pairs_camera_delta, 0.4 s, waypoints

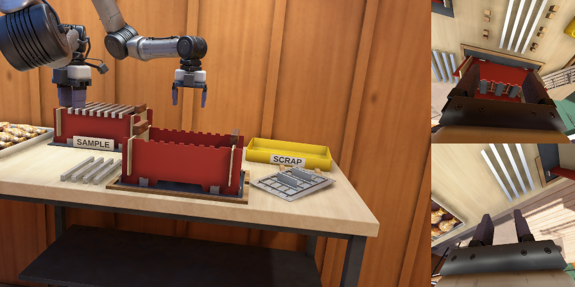R -399 -114 1013, -7 97 25, 89 18 -42, 40. L -86 -135 1192, -7 97 25, 100 8 -3, 81. Base. Camera 1219, 7 -97 -25

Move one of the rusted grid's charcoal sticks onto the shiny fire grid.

R: position x=+1 y=+0 z=+0 | L: position x=+1 y=+0 z=-1 | base forward=+103 left=-6 turn_left=+5.2
